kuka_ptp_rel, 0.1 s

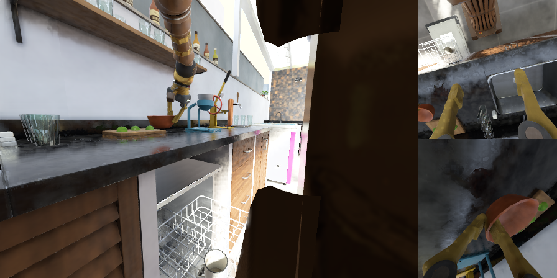R joints 129 -4 -55 79 69 -51 11, 588 -499 822, 49 -14 -86, 86 23 45, 7. L joints 150 -11 47 52 -15 -98 44, 428 -41 1005, 0 0 -100, 0 100 0, 100. Torso joints 283. Camera 137 -78 822, 53 -83 -14, -84 -54 1

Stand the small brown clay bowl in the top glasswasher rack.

R: GRIP(0.0)
